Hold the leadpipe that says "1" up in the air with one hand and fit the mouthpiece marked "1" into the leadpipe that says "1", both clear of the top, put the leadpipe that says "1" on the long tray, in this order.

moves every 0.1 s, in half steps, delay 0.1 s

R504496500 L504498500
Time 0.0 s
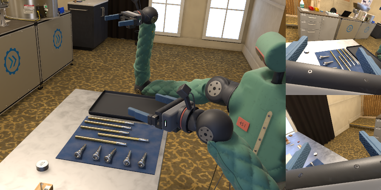C524 R470559581420507441441496580110e516671658 L506588432425508565565497576110e628665345

R505500492500502496500 L502502504496502500500
R507504482503506492500 L499510508492506499500
R512510469503512484500 L493520516486512499500
R517518457506516476500 L488532523478518496500
R520522447506518470500 L486540529472520496500
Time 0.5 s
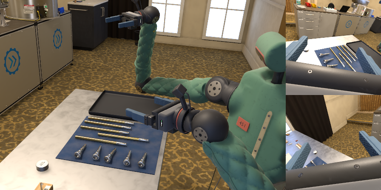C524 R471561577417514446445500584110e517666661 L504592435429513569570502572110e626665346

R520524441508520466500 L486544531470522494500
R522524439506520466500 L484548531468524494500
R524524440506522466500 L484546531468524494500
R524528444506520466500 L484546529468522494500
R524530442508520466500 L486546529468522494500
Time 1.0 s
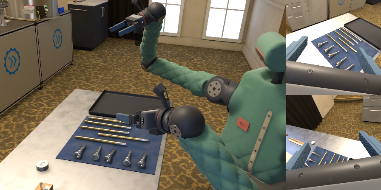C524 R475568562417541463463508592110e524635673 L500604443445536575583515554110e616661349

R524540440508520466500 L484546527468524496500
R526546440506520466500 L484546527468524496500
R526556440506520466500e526356474 L484546527468522494500
R524566442506520466500e515370461 L484544527468522494500
R526580440506520466500e505380450 L484546527468522494500
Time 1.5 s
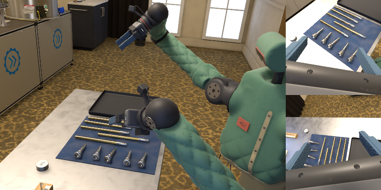C524 R480581547428566481484510598110e537593675 L495616450462559571593523530110e605655354

R528590442506518466500e496394444 L484544527470524496500
R528598444506518468500e484410437 L484544525470524496500
R524602448506518470500e475424432 L484544525468522496500
R524604450504516472500 L484546525468522494500
R523602452504516472500 L484542523468522494500
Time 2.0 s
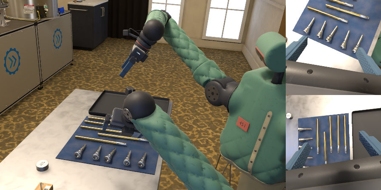C524 R486606533447584497503506600110e536567661 L490629457479578559597523504110e594647361

R523596455504516474500 L484540523470522496500
R521584461504514478500 L487532517474518496500
R518566467503510482500e460478439 L491526513480514497500
R514544477503506488500e465490455 L495516510486510499500
R509524487e476496472 L500510506492506499500
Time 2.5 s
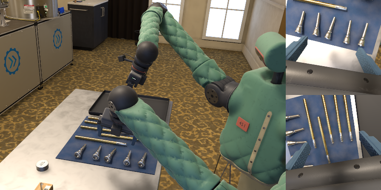C524 R490628523464593505516501599110e528555644 L486638461491590543597518483110e584639369

R506508496500502498500 L502502502496502500500
hold
L502496500
R502496498
hold
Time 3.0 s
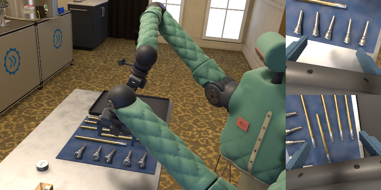C524 R491630522466594506518500598110e526554641 L485639462492591541597517481110e583638370

hold
R504494498 L504494500
R504492498 L506494500
hold
R504496500
hold
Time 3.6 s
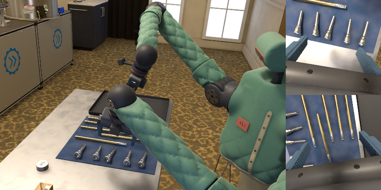C524 R491630522466594506517500598110e526554641 L486639462492591541597517481110e583638370

R504500498500500500460 L502496500500500500460
R509510489500498498460 L500496500498502500460
R516524475500498498460 L496496500498504502460
R523546459498498498460 L492498501498506502460
R526562450498500496460 L490498501498508502460
R524576448498498496463 L490498503496510502468
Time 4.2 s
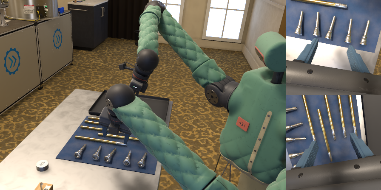C524 R493635517467594506516500599067e524551635 L484639462492591540596517479058e582638371

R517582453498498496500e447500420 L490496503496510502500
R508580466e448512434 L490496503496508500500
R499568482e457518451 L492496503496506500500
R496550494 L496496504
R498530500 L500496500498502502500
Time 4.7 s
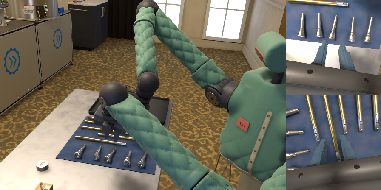C524 R496656507470595505516500599030e514550619 L481639463495593537594516471026e578635374

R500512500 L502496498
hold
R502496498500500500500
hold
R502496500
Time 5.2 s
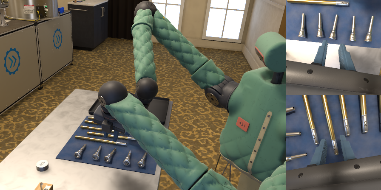C524 R495660507470595504516500599030e512551618 L481639463495593536594517470026e578635375

hold
R496496500
R480496501
R460494503
R439494508
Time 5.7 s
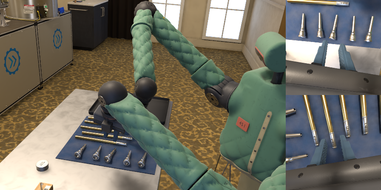C524 R493660507470595504516500599030e512552618 L481639463495593536594517470026e578635375

R431498507500500502500
R437510508
R454520505
R472530504
R486530501e475520480
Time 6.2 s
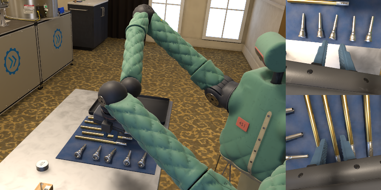C524 R478662509470595504516500599030e510556620 L480639463495593536594517470026e578635375

R494522502e479518483
R498514500e483512485
Re489508485
hold
hold
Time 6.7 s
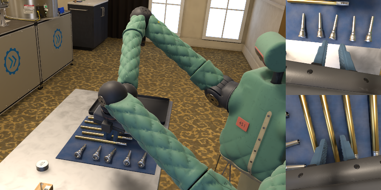C524 R475668509469595505516500599030e507558619 L481639463495593536594517470026e578635375

R502496500
R502496500500500500470
hold
hold
hold
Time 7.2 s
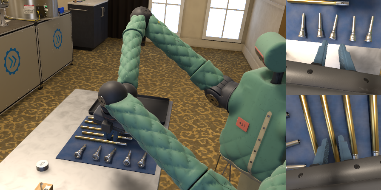C524 R475668509469595504516500599013e507559619 L481639463495593536594517470026e578635375

hold
hold
R502492500
R502478500
R502458502500504502500
R501438508498508502500
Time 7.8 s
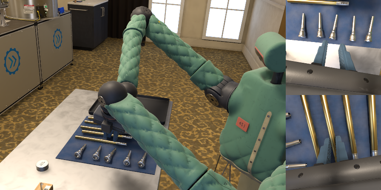C524 R475665509469595504516500599012e508558619 L480639463495593536594517470026e578635375

R499432516496514502500
R496442528490524501500e515508537
R491458537488532503500e513518543
R489470541488536503500e511520541
R489472539488536503500
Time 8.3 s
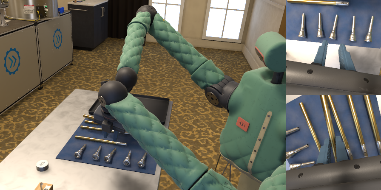C524 R473652516468595503535508593012e514558630 L481639463495593536594517470026e578635375

R491474537488536503500
R491472539486536505500 L504500502
R491472541486536503500 L503512512
R491474541488536503500 L502528526
R491476539488536503500 L503546540
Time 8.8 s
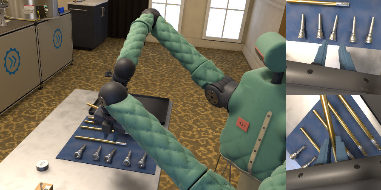C524 R470646526467594502562520576012e520563642 L481641465495593536594517470026e578636375

R491476537488534503500 L503558544
R494476534490530503500 L503558542
R494480528492524503500 L502550532
R497484518494518502500 L503536520
R499490512496512502500 L501522510
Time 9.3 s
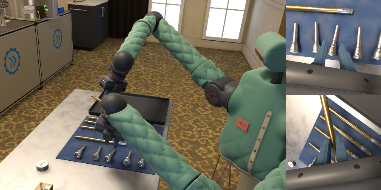C524 R468642535465594502579528555012e525568652 L480655475495593536594517470026e575643378

L502510504
hold
hold
L504510502500502500500
L504526502500504500500
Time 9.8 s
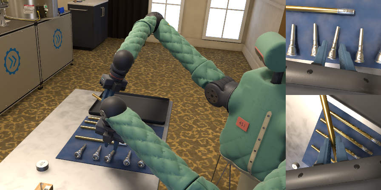C524 R467641536465594502580529552012e526569653 L480658476495593536594517469026e575645379

L502536504500504500500
L502532502500504500500
L502526502
L504516500
L504506500
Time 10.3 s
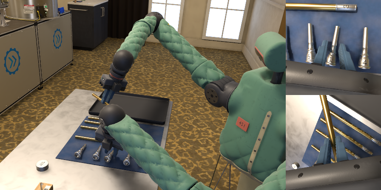C524 R467641535465594502580529552012e526569653 L480666477497593536593516467026e575649379

L502500500
hold
hold
L504496500500500500474
hold
hold
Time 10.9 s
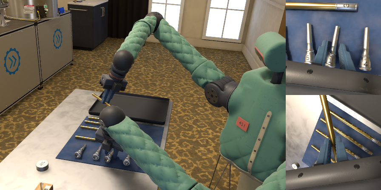C524 R467641536465594502580529552012e526569653 L480667477497593536593516467026e576650379

L502496498
Re488508495
hold
L502494500
L502482500
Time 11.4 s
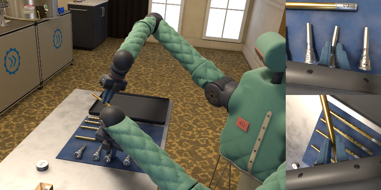C524 R467641535465594502580529552012e525570653 L480667477497593536593516467012e576650379

L504464500500498500500
L506442504500494500500
L509430511500488500500
L515434521502476498500
L518448527502468496500
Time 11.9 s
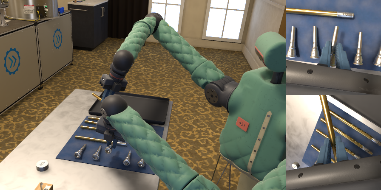C524 R467641536465594502580529552012e525570653 L481655478495593536595516473012e574645379

L520462529500464496500
L520466531500462496500
L520470531500462496500
L522470532502462496500
L522468532502462496500
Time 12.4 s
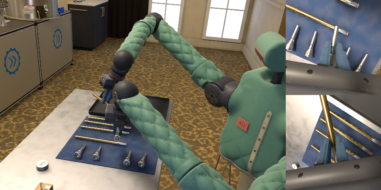C524 R467641536465594502580529552012e525570653 L485647486487593533599512505012e573638380

L522470532500462496500
L520470529500464496500
L520472527500466498500
L518474525500468498500
L516476523500470496500
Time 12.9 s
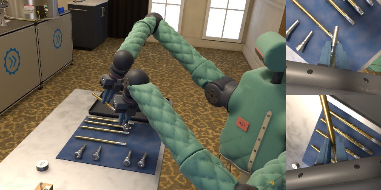C524 R467641536465594502580529552012e525570653 L490640494479594529592509537012e572631382

L510478525500474496500
L504482530500478498500
L498488534500484500500
L492494532500490500500
L488496525
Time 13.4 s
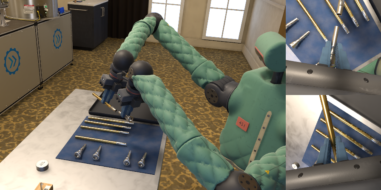C524 R467641536465594502580529552012e525570653 L491637501476594524584507554012e568624386

L491498519
hold
L502496502
hold
hold
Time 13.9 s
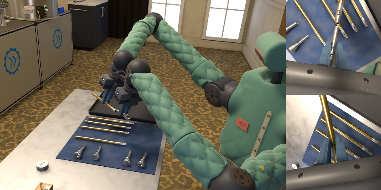C524 R467641535465594502580529552012e525569653 L489637504476594524583507555012e566624390

hold
L500498502
L498498504
L496498504
L498496504
L500496506
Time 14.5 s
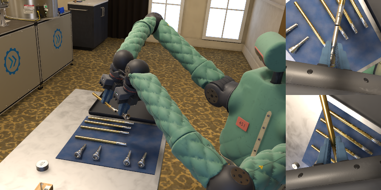C524 R467641536465594502580529552012e525569653 L488637505476594524583507555012e565624391

L499496508
L497498508
L504496498
hold
hold
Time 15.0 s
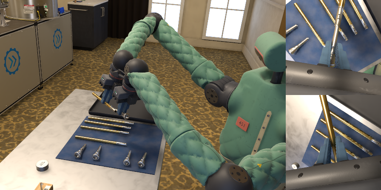C524 R467641536465593502580529552012e525569653 L487637506476594524583507555012e565623392

hold
hold
hold
L504498496502500500500
L504500494504500502500
L505506492508502505500
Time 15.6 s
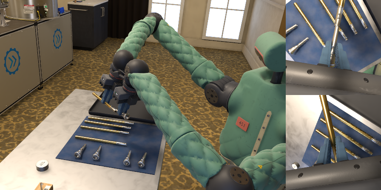C524 R467641536465594502580529552012e525569653 L488637506476594525583507555012e565624391

L502508494510502507500
L502506496
hold
hold
hold
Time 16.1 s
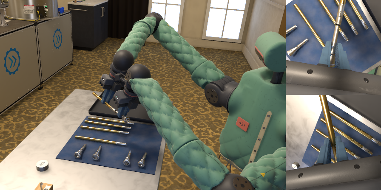C524 R467641536465594502580529552012e525570653 L488639505473592530583507555012e567628388

hold
L502498500
L502498502
L500498504
L498496506
L497496508
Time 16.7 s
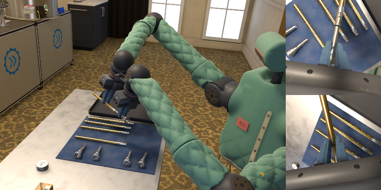C524 R467641535465594502580529552012e525569653 L487640505473592529583507555012e567628388

L497496510
L497498510
L497498508
L497496508
L497496508
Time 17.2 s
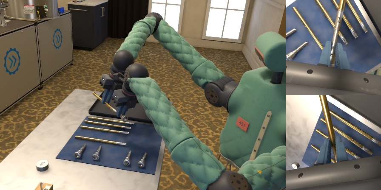C524 R467641536465594502580529552012e525569653 L486640507473592529583507555012e565628391

L498496506
hold
hold
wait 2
L500496504
L497496510502500498500
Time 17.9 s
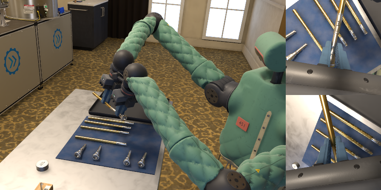C524 R467641535465594502580529552012e525569653 L485640509473592529583507555012e564628392

L495496514502500496500
L493496514504500494500
L493496514504500494500
L495498514506500494500
L497498514506500496500
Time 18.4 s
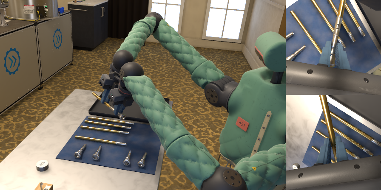C524 R467641536464593503581529551012e525569653 L483640511477592531584502555012e563628394

L497498510506500496500
L499496508
hold
hold
L504498502
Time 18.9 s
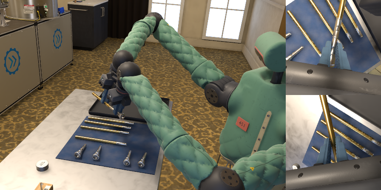C524 R467641536464593503581529551012e525569653 L483640511481593533583498555012e562629396

L506498496
L509498493
L509496493
L506496494
hold
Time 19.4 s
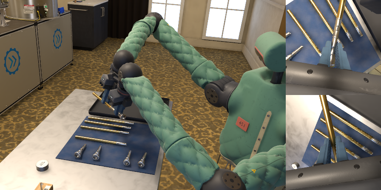C524 R467641535465594502580529552012e525569653 L484640511480592534583498555012e563630394

hold
R503498510502498500500 L507498509500498500500
R507500519502494500500 L512500523500494498500
R512504533502490498500 L519504539500490498500
R515504541502486498500 L527506550502488498500
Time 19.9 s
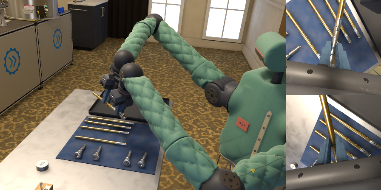C524 R468642538465594501579529554012e526571655 L485640513479592534582497557012e562630395

R521506548504482498500 L532508560504484498500
R524508554504480498500 L538510565506482496500
R524510552504480496500 L538508565504482496500
R521510548504482496500 L534508559504484498500
R517506537504486498500 L527506546504488498500
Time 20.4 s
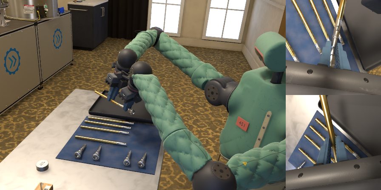C524 R472644550467594499570525566012e530592670 L493643529476591533572494569012e558629402

R516506529504488498500 L523506538504490498500
R514502523504490498500e501564516 L520502531504490498500
R515502521504490498500e513524515 L518502529502492500500
R515502521502490500500e531478516 L516500529502494500500
R516502525502490500500 L518500531502492498500
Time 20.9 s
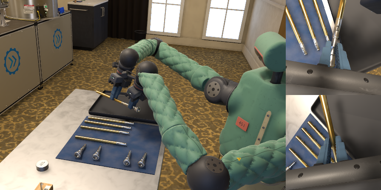C524 R475646558469595498564522573012e532610676 L498646538474591533565491575012e556629407

R518502529502488498500 L521502538502490498500
R520506535504486498500 L525506546502486498500
R521508542504484496500 L528508554504484498500e481510543
R525510546504482496500 L532512560504484498500e478514551
R527514548504480498500 L534516562504482498500
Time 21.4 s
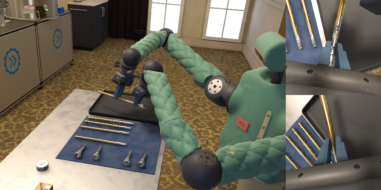C524 R479649566471596497556520580012e546596682 L504648550473591532556487582012e553629414

R527522544504482498500 L532522560504484498500
R525532540504484498500 L528532552502486498500
R518536529504486498500 L521536540502488498500
R515540521502490498500 L514540529502492500500
R511540511502494498500 L509540517502494500500
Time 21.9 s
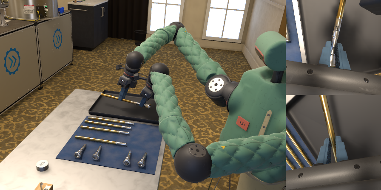C524 R484657576473596496545516588012e562586685 L510656563470590531544484588012e549632424

R508536507 L505538508
R506528502500496500500 L504530502
R506524500 L502526500
R506518500 L502518500
R504512500 L500512498
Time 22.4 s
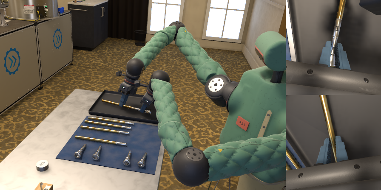C524 R485666578473596496543516589012e563585686 L511665565470590531543484589012e548636426

L500504498
L500500498
R504498498
hold
R504498498500500498540 L500498498498500500540
R504498498500500498540 L500498498498500500540
R502496500500498500540 L500496498500500502536
